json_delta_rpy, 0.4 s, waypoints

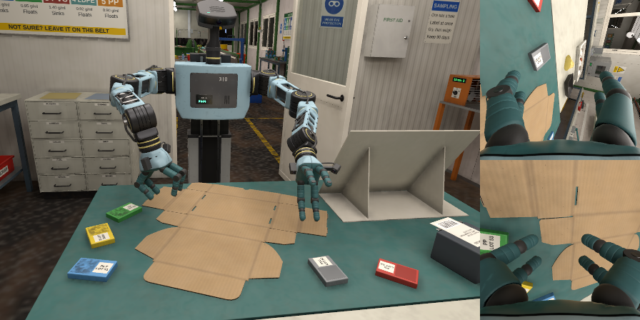R 652 -181 932, 11 27 -96, 38 88 29, 57, tips 19 -36 119, 19 36 119, -19 36 119, -19 -36 119. L 820 186 984, 91 -13 -40, 40 -6 91, 112, tips 19 66 131, 19 -66 131, -19 -66 131, -19 66 131. Base. Camera 1522 -133 1347, -93 17 -34, 16 99 4

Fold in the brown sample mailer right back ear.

{"right": {"position": {"x": 2.6, "y": 0.6, "z": -21.0}, "rotation": {"roll": 0.0, "pitch": -0.2, "yaw": -0.1}, "thumb": {"thumb_x": 0.0, "thumb_y": 0.0, "thumb_z": 0.3}, "index": {"index_x": 0.0, "index_y": 0.4, "index_z": 0.6}, "middle": {"middle_x": 0.0, "middle_y": 0.4, "middle_z": 0.6}, "ring": {"ring_x": 0.0, "ring_y": -0.4, "ring_z": 0.6}}, "left": {"position": {"x": 0.7, "y": -0.3, "z": -13.1}, "grip": 0.96, "thumb": {"thumb_x": 0.0, "thumb_y": -5.0, "thumb_z": 0.0}, "index": {"index_x": 0.0, "index_y": 5.0, "index_z": 0.0}, "middle": {"middle_x": 0.0, "middle_y": 5.0, "middle_z": 0.0}, "ring": {"ring_x": 0.0, "ring_y": -5.0, "ring_z": 0.0}}, "base": {"forward": 0.0, "left": -0.2, "turn_left": 0.0}}
